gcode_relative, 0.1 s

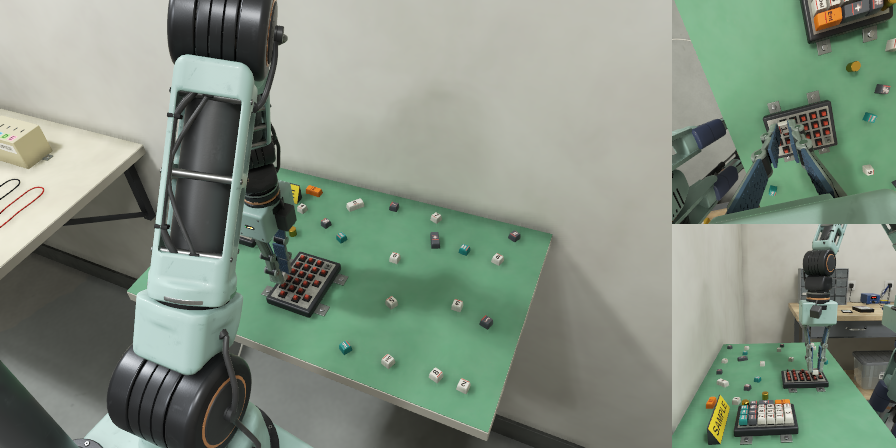R 387 211 68, 0 1 -100, 99 13 0, 16. Base. Camera -106 -338 847, 57 46 -69, 55 -83 -10

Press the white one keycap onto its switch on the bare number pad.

G91 G1 X-0.1 Y0.0 Z-4.5 A0.0 B0.0 C-0.2 S13.8
